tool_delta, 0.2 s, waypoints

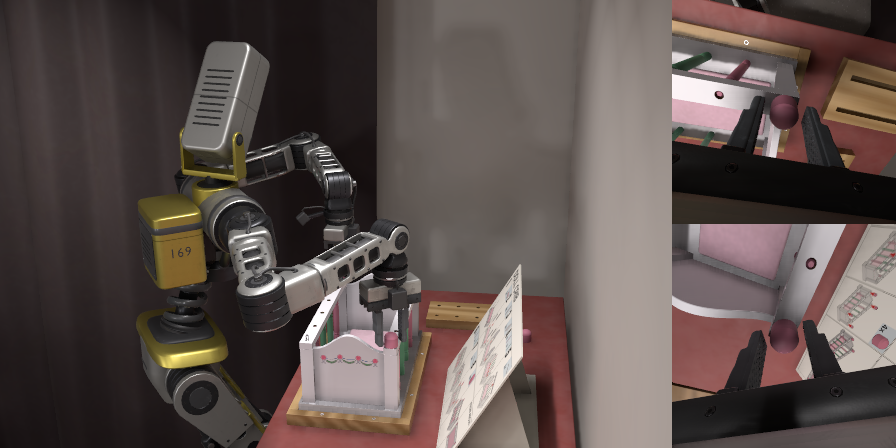R 82 758 1520, 0 100 0, 93 0 36, 39. L -14 759 1879, 1 100 0, 24 0 97, 39. Base. Camera 951, -1 32 95, 100 3 0

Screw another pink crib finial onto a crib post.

R503507478500500498507 L498507480500500497500 B500500500
